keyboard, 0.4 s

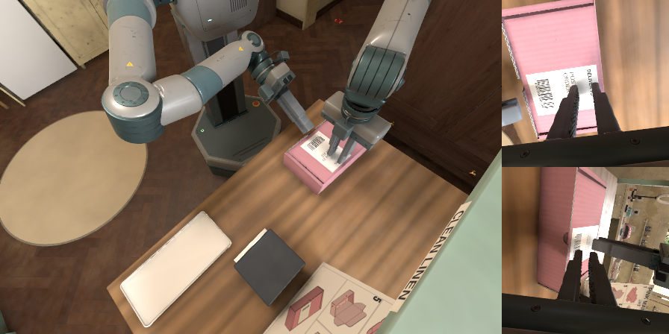R 119 531 381, 59 44 -68, 29 -90 -33, 11. L 193 545 301, 2 100 -2, 65 -3 -76, 21. Base. Camera 633, -5 89 44, 100 6 0

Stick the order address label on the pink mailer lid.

R> a63 r24 s63 i6 j5 z41 L> a27 f15 w32 z6
